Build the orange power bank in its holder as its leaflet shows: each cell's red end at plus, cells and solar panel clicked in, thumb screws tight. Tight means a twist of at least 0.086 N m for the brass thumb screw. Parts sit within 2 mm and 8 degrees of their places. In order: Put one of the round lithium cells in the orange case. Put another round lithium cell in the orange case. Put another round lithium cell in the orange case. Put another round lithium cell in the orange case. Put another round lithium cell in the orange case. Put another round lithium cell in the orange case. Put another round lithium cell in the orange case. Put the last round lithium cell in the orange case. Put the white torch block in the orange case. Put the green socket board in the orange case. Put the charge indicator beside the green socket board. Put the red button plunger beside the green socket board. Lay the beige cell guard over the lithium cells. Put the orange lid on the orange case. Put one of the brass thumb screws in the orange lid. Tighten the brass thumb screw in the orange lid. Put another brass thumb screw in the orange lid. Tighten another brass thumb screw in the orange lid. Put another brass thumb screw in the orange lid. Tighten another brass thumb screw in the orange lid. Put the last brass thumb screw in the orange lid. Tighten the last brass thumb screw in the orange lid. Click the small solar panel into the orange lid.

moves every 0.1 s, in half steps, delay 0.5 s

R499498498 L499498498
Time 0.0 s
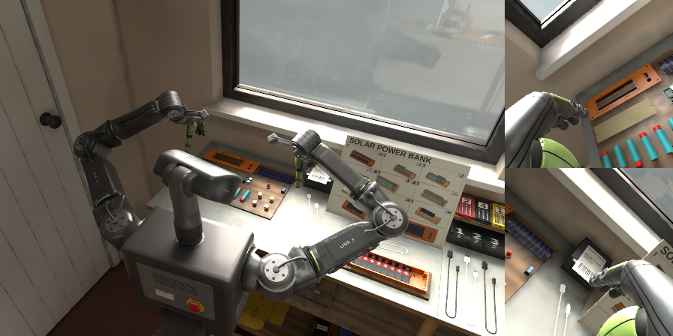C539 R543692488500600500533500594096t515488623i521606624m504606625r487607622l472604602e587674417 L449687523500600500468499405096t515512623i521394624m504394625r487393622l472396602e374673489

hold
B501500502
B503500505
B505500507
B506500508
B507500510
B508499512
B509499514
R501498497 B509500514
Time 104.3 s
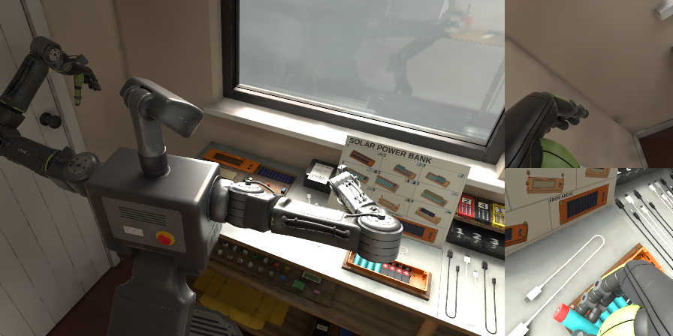C539 R590728454482598510597519486013t516532624i523560626m507560625r490543556l478542551e566649381 L355655543500600499477499403096t515512623i521394624m504394625r487393622l472396602e316654473

R522540477500510500500
R510522490
Rt500513496i500492497m499495498
R499498501
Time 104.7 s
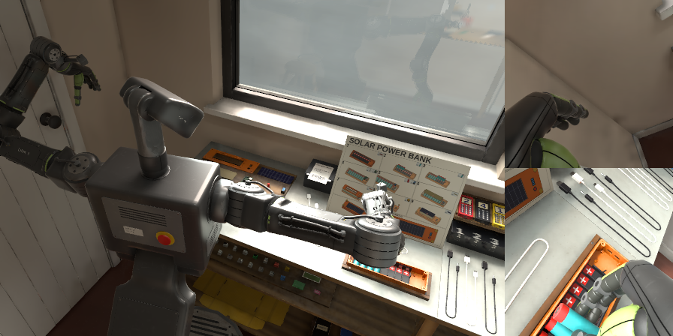C539 R608734437483597516590522463013t516532624i523560626m507560625r490543556l478541551e563648377 L355655543500600499477499403096t515512623i521394624m504394625r487393622l472396602e316654473

hold
hold
hold
R497498503
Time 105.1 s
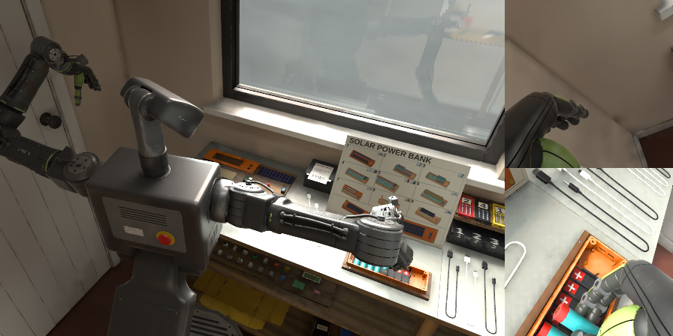C539 R611740434483597517589522459013t516532624i523560626m507560625r490543556l478542551e564649379 L355655543500600499477499403096t515512623i521394624m504394625r487393622l472396602e316654473

hold
hold
R499498501
hold
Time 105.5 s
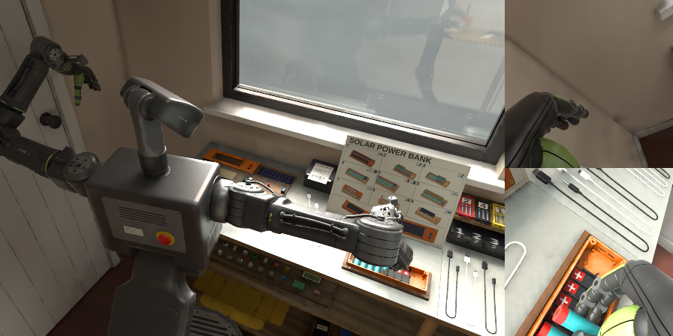C539 R611740434484597516589522459012t515532624i524559625m506560625r490543556l478541551e564649379 L355655543500600499477499403096t515512623i521394624m504394625r487393622l472396602e316654473

Rt503513496i498494498m500494497
R503502500500504500500
R506510500501508501500
R504514499501508501500
R503516500
R500512500
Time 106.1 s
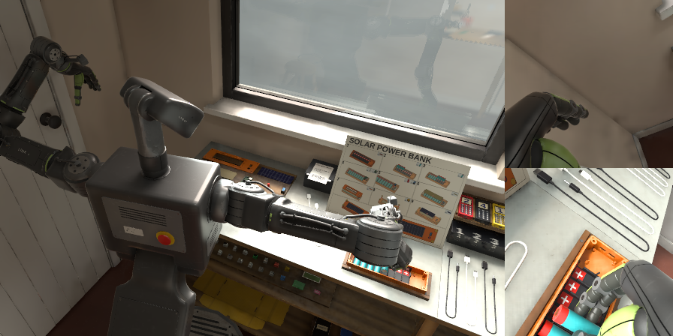C539 R611740434484597516589522459012t515532624i524559625m506560625r490543556l478542551e565649379 L355655543500600499477499403096t515512623i521394624m504394625r487393622l472396602e316654473

R497506497
R497504497
R499506499
R501506501496500501500
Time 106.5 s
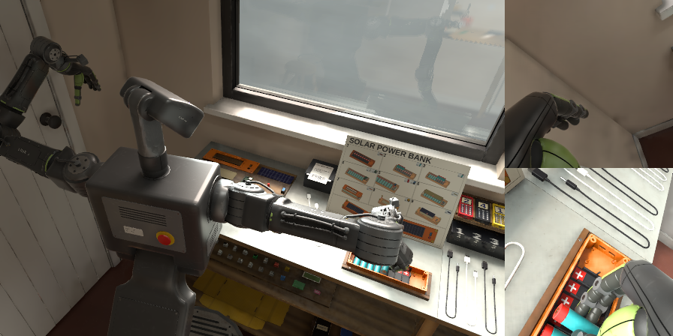C539 R612742434484597518587523456012t516532624i524560626m507560625r490543556l478541551e566650381 L355655543500600499477499403096t515512623i521394624m504394625r487393622l472396602e316654473

R501504504486500506500
R501502504485500507500
R500500503
hold
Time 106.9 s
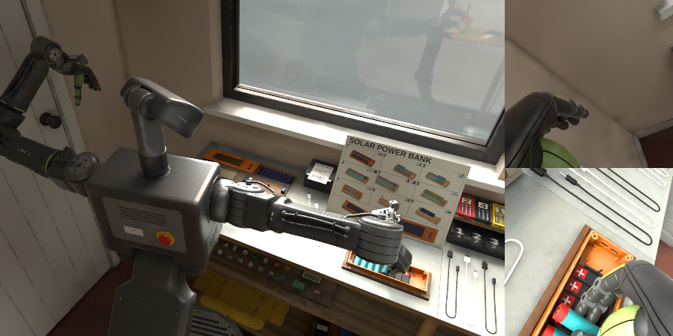C539 R612744434484597518587523456012t516532624i524560626m507560625r490543556l478541551e566650381 L355655543500600499477499403096t515512623i521394624m504394625r487393622l472396602e316654473

hold
Rt500510497i499494498m500496499
Rt500503499i500498499m500499499
Rt500499500i500501500m500501500
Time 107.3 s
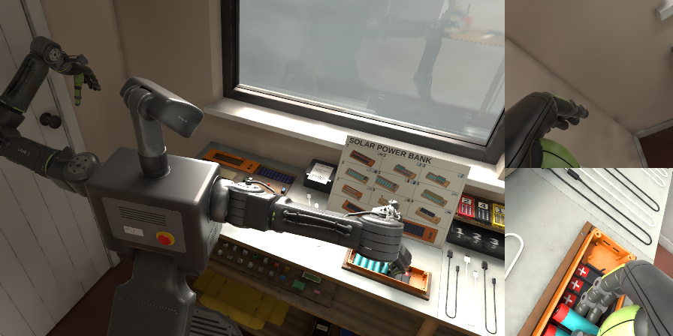C539 R612745434480598510586522454012t516532624i524560626m507560625r490543556l478541551e568652384 L355655543500600499477499403096t515512623i521394624m504394625r487393622l472396602e316654473

Rt500497500i500503500m500503500
Rt500496500i500504500m500504500
R499498501m500503500
Ri500502500
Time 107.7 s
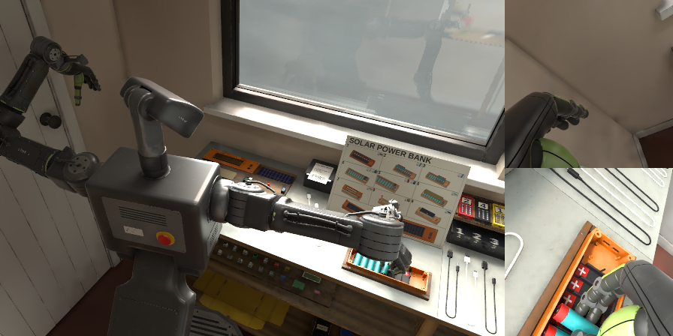C539 R612745434480598510586522454013t516532624i524560626m507560625r490543556l478541551e568652384 L355655543500600499477499403096t515512623i521394624m504394625r487393622l472396602e316654473

Ri500502500
Ri500501500r500500503l500499504
Rm500501500r500498506l500499503
R500496500t499500500r500496505l501497504
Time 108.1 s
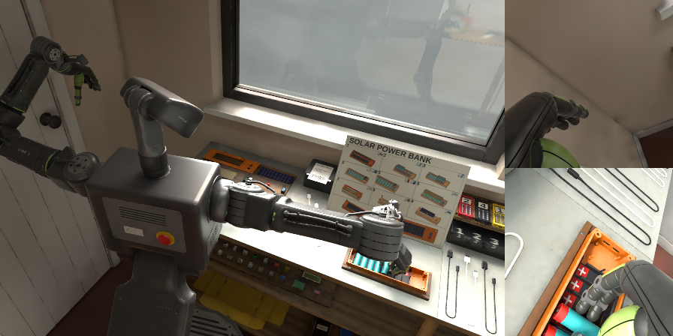C539 R612745434480598510586522454020t516529624i524564626m507564625r490543556l478542551e568652384 L355655543500600499477499403096t515512623i521394624m504394625r487393622l472396602e316654473

R499482501497498494500r500498505l501498503
R497468503494496492500r500501503l501499503
R486472509493496490500r500501503
R475486514494496489500r500500502l500500502
R477498512494498489500
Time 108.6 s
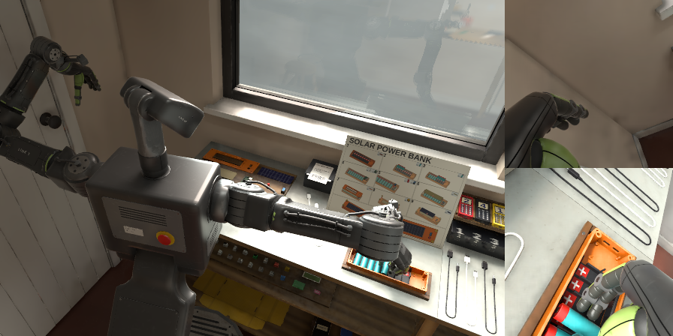C539 R612745434480598510586522454022t516528624i524566626m507565625r490542560l478540554e568652384 L355655543500600499477499403096t515512623i521394624m504394625r487393622l472396602e316654473

R486504509494498492500r500499501l500500502
R493514504496498496500
R497522500r500500501
R500524500
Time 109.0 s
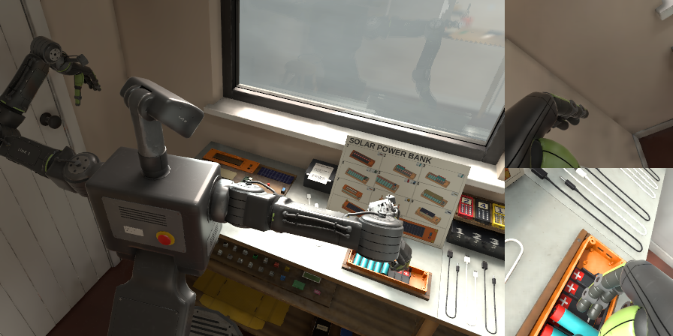C539 R610740435487599506588515455023t515528624i524566626m507565625r490541564l479539558e567651383 L355655543500600499477499403096t515512623i521394624m504394625r487393622l472396602e316654473

R497526500
R497520500
R496514501m499501501
R496494501m499502501
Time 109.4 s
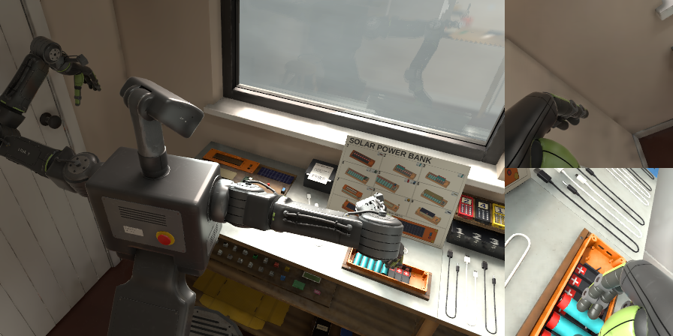C539 R608742437492600503590508456022t515528624i524565625m507565625r490540566l479539560e568652385 L355655543500600499477499403096t515512623i521394624m504394625r487393622l472396602e316654473

R497474500i500503501
R500474500i500501500
R500486500i500499500m501500500
Ri500499500
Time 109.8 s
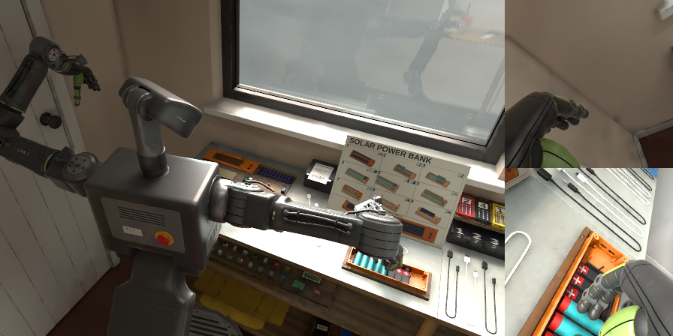C539 R608744436494600503590507456021t515528624i524564625m507564624r490540566l479539560e569653386 L354655543500600499477499403096t515512623i521394624m504394625r487393622l472396602e316654473

hold
R499496501
R489480509500494500500
R476464521500484497500
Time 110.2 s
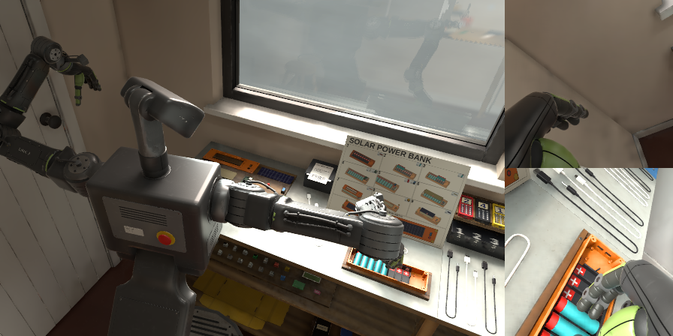C539 R608740437492600502590508456023t515528624i524566626m506566625r490540566l479539560e568651384 L355655543500600499477499403096t515512623i521394624m504394625r487393622l472396602e316654473

R450468543500468497500
R424482563500454497500
R409492579499444496500e509514511 L499500501
R403498582499438496500
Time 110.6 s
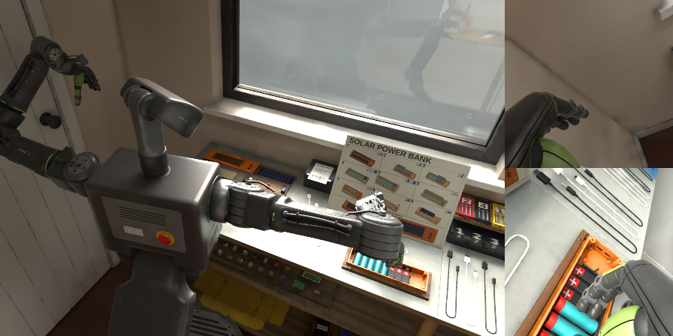C539 R607738437492600502590509458023t515528624i524565626m507566625r490540566l479539560e567651384 L355655543500600499477499403096t515512623i521394624m504394625r487393622l472396602e316654473

R402500583500438497500
R400500582503438497500
R399498583503436497500
R399498580503436497500
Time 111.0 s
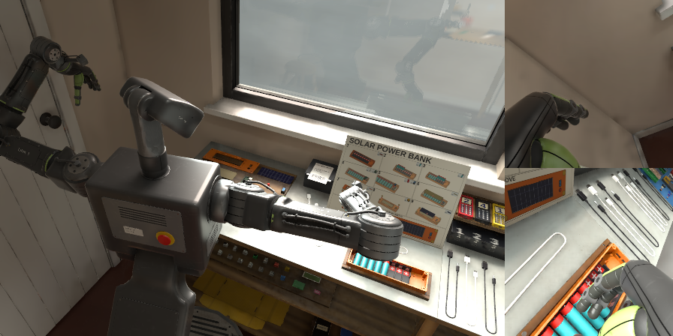C539 R592734450494600500599506488023t515528624i524565626m507566625r490540566l479539560e568651384 L355655543500600499477499403096t515512623i521394624m504394625r487393622l472396602e316654473

R399498580503438497500
R399498577503438497500
R399500577506438497500
R399498575506438497500
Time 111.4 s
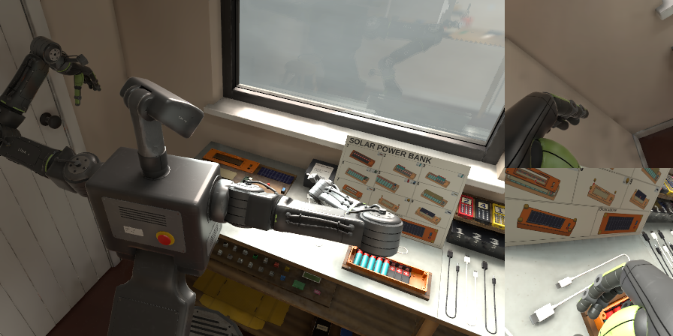C539 R571734467498600498594503535023t515528624i524565626m507566625r490540566l479539560e571657392 L355655543500600499477499403096t515512623i521394624m504394625r487393622l472396602e316655473

R398498573504436499500
R398498573504436499500e499536578
R399498572506438500500
R400496570506438500500
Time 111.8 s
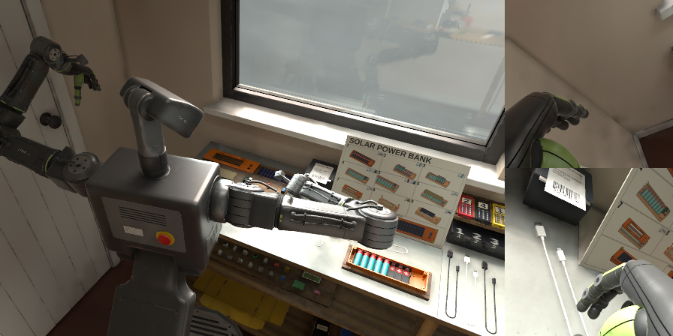C539 R549734485501600499567500574023t515528624i524565626m507566625r490540566l479539560e574666406 L355655543500600499477499403096t515512623i521394624m504394625r487393622l472396602e316655473

R399498569506438500500
R399496569507438501500
R399498566506438503500
R399498566506438503500e468506589
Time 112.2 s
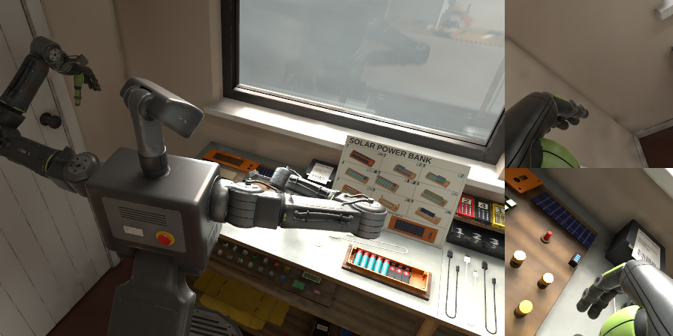C539 R526734501502600502525497597023t515528624i524565626m507566625r490540566l479539560e574675423 L355655543500600499477499403096t515512623i521394624m504394625r487393622l472396602e316655473

R397498565506438503500
R399496563506440503500
R397498565504438504500
R400498565504440504500
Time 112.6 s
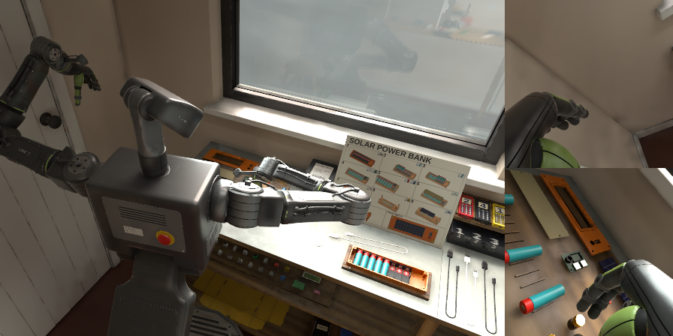C539 R503734516500600506478494597023t515528624i524565626m507566625r490540566l479539560e568681442 L355655544500600499477499403096t515512623i521394624m504394625r487393622l472396602e316655473

R407500560504444504500
R419506552504450504500
R441516537504464504500
R466522520503478503500
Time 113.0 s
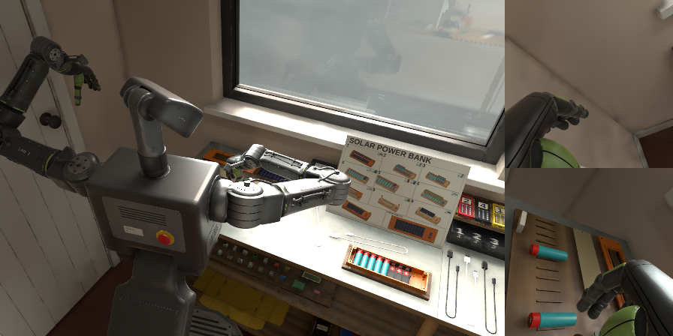C539 R480734531495600507436491576023t515528624i524565626m507566625r490540566l479539560e557681463 L355655544500600499477499403096t515512623i521394624m504394625r487393622l472396602e316655473

R486514509
R497504500
R501498499500500500500
hold
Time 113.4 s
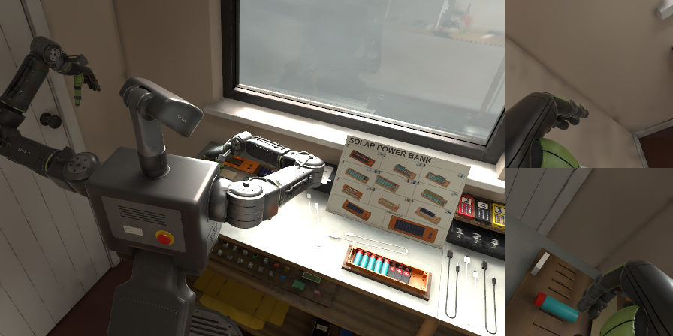C539 R461736542490599506413488547023t515528624i524565626m507566625r490540566l479539560e542683477 L354655544500600499477499403096t515512623i521394624m504394625r487393622l472396602e316655473

R501498499
hold
hold
R503498494
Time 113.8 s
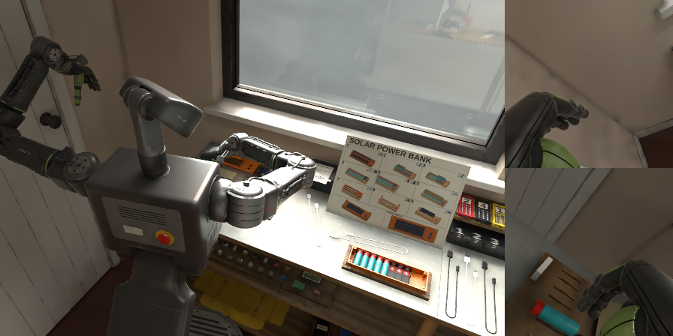C539 R459739543489599506411488543023t515528624i524565626m507566625r490540566l479539560e539685479 L355655544500600499477499403096t515512623i521394624m504394625r487393622l472396602e316655473

R504498493
hold
hold
hold
R489506492
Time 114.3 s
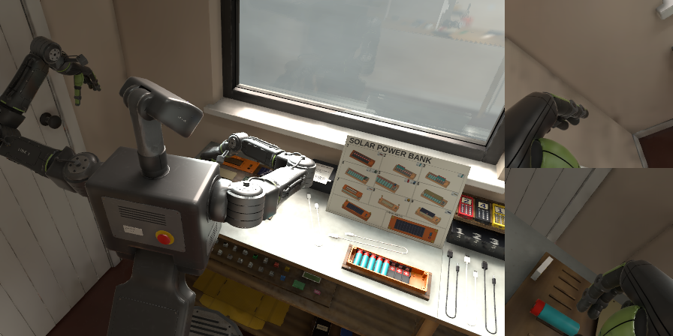C539 R459739543489599506411488543023t515528624i524565626m507566625r490540566l479539560e539685479 L354655544500600499477499403096t515512623i521394624m504394625r487393622l472396602e316655473

R477516483
R477524483500498500500
R484528487
R491528492
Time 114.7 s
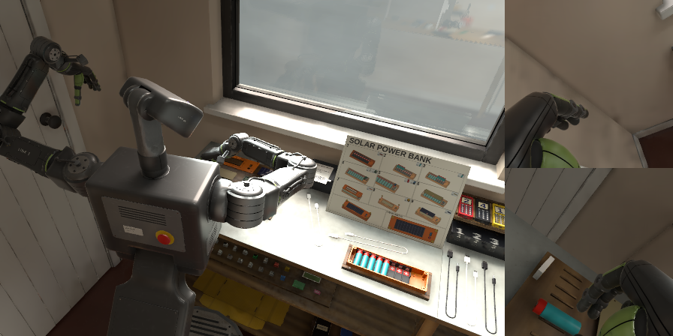C539 R460739543489599506411488543023t515528624i524565626m507566625r490540566l479539560e539685478 L355655544500600499477499403096t515512623i521394624m504394625r487393622l472396602e316655473

R499522496
R503512497
hold
hold
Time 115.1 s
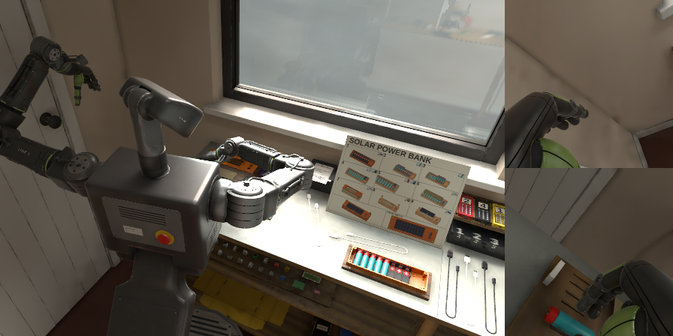C539 R455744540490599506410488543023t515528624i524565626m507566625r490540566l479539560e537687479 L354655544500600499477499403096t515512623i521394624m504394625r487393622l472396602e316655473

hold
hold
hold
R500496500
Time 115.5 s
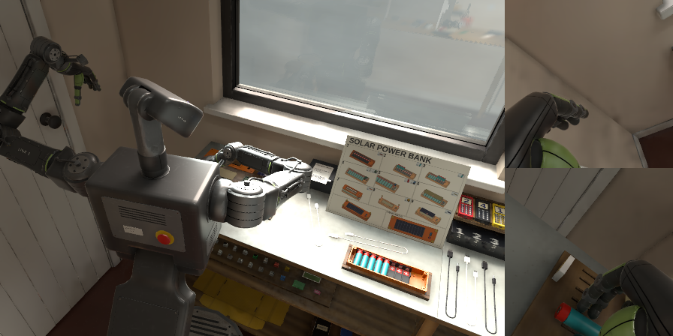C539 R455747540490599506410488543023t515528624i524565626m507566625r490540566l479539560e536689478 L354655544500600499477499403096t515512623i521394624m504394625r487393622l472396602e316655473

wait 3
Rt500505500i500494500m500495500
hold
Ri500494500m500495500
Ri500499499m500494500
Rt500503499i499496499m499498499l500500499
Rt501508498i499494498m499497498r500500498l500501498
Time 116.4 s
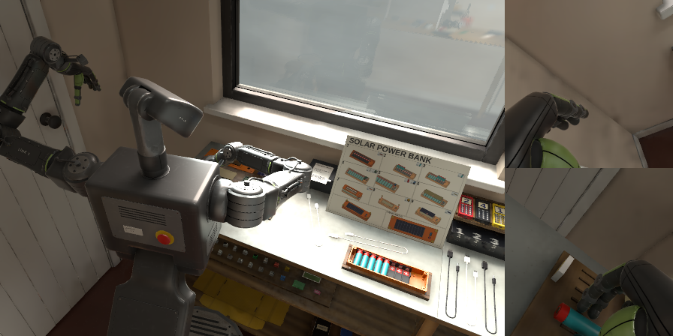C539 R455747540490599506410488543021t515529624i524564626m507565625r490540566l479539560e536689479 L354655544500600499477499403096t515512623i521394624m504394625r487393622l472396602e316655473

Rt501513496i499492498m499495497r500500497l501500497
Rl501501497
Rt501513496m500494497r500500497
Ri498492497r500500497l501500498
Rt501512497l500500498
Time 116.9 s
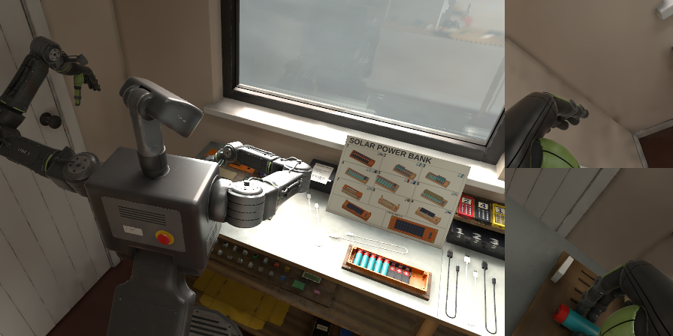C539 R455747540490599506410488543014t515532624i524560626m506561626r490540566l478539559e536689479 L354655544500600499477499403096t515512623i521394624m504394625r487393622l472396602e316655473

Rm500494498r500500497l500500498
hold
R503488497t501512496i499492498r500501497l500501498
R504468496500502500500e509478503
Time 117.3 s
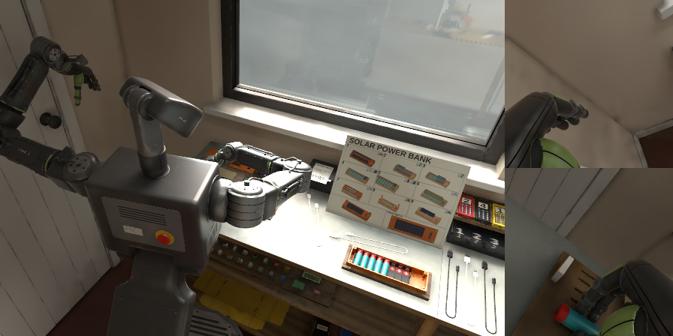C539 R455747540489599506410488543013t515533624i524560626m506561625r490540562l479540556e536689479 L354655544500600499477499403096t515512623i521394624m504394625r487393622l472396602e316655473

R515446487500508500500e525464497
R535432476499518499500r499501498l500501498e545456483
R562446460496532499500e565462460
R588470444496548499500
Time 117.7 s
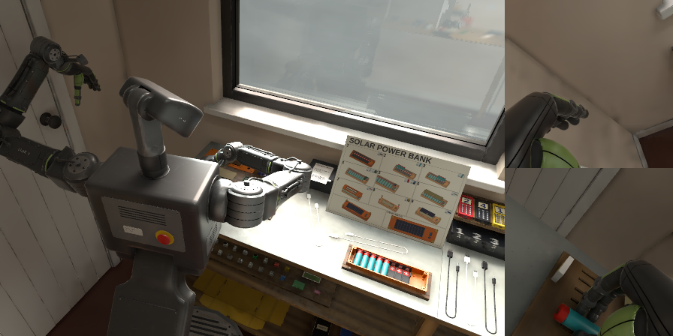C539 R455746540490599505410488543012t515533624i523560625m507560625r490541559l479540554e537689479 L354655544500600499477499403096t515512623i521394624m504394625r487393622l472396602e316655473

R605494432494556497500r500502499
R611498429491560497500
R610500431491562497500
R610500431491562497500
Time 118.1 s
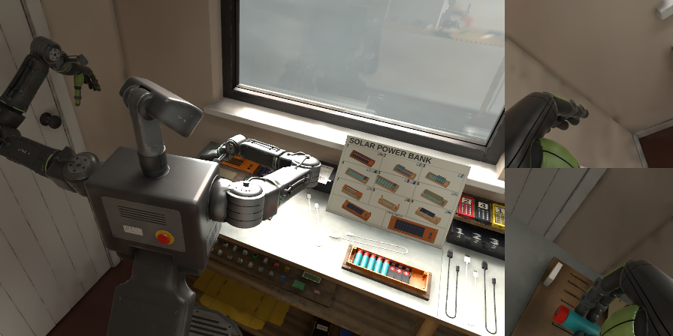C539 R463735535491599506417489555012t514532624i524560626m507560625r490542557l478541551e546680474 L354655544500600499477499403096t515512623i521394624m504394625r487393622l472396602e316655473

R610500431492560500500
R611500429492560500500e539478401
R611502429492562500500e531470402
R611502429490562502500
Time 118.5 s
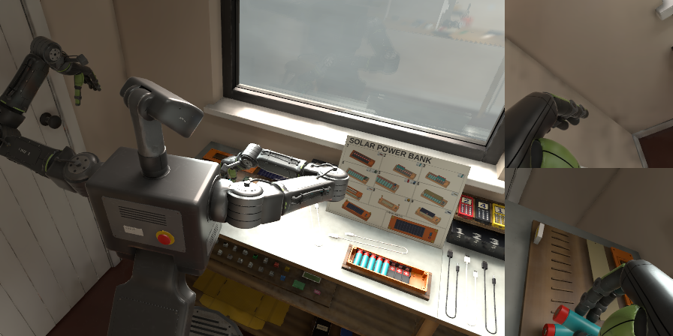C539 R486734521496600505449494586012t514532624i524559626m507560625r490543556l478542551e563680454 L355655544500600499477499403096t515512623i521394624m504394625r487393622l472396602e316655473

R612502428490560502500
R611502427492560503500
R610500428492560503500
R611500427492560503500
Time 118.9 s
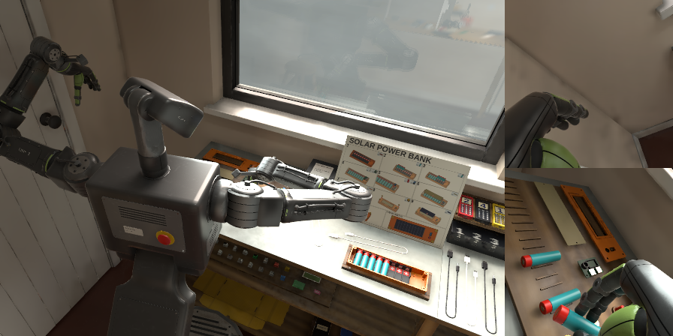C539 R510734506497600502493498600012t514532624i524559626m507560625r490543556l478542551e572676432 L355655544500600499477499403096t515512623i521394624m504394625r487393622l472396602e316655473

R609500425493560504500
R609500425494562506500
R609500425494562506500
R608500424496560504500e475468431
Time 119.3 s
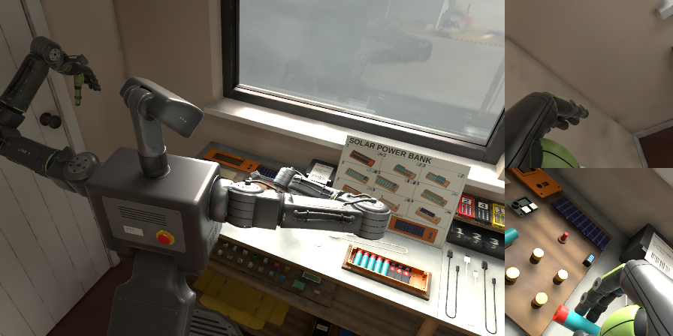C539 R535734490495600498538504592012t514532624i524559626m507560625r490543556l478542551e574667410 L355655543500600499477499403096t515512623i521394624m504394625r487393622l472396602e316654473

R609500422497560506500e472472437
R607498422499560507500t503513496
R608498421497560506500
R608500421497560506500
